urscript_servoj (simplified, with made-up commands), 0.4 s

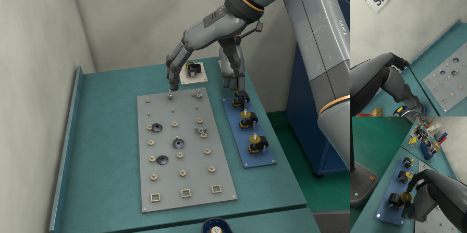R joints 20 82 -49 122 101 -46 -57, 395 -233 72, -4 -2 -100, 7 100 -2, 12, tips 17 26 108, 26 64 110, 6 44 66, -13 41 59. L joints 53 54 -40 137 49 -104 75, 497 92 369, 0 0 -100, -100 0 0, 96, tips 17 13 122, 29 -106 123, 6 -107 125, -18 -107 121. Torso joints 744. Camera 516 642 753, 7 -75 -66, -100 -1 -8
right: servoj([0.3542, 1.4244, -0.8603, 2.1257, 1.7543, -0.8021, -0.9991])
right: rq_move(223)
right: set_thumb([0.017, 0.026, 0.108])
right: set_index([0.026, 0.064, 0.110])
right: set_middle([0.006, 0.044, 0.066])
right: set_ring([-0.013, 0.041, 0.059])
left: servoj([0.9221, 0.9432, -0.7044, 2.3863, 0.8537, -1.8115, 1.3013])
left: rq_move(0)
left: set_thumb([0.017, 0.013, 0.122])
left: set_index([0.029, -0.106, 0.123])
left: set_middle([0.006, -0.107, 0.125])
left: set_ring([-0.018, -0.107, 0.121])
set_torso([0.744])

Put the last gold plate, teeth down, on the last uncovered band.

right: servoj([0.3529, 1.4206, -0.8627, 2.1216, 1.7507, -0.8005, -1.0012])
right: rq_move(255)
right: set_thumb([0.017, 0.028, 0.107])
right: set_index([0.026, 0.060, 0.108])
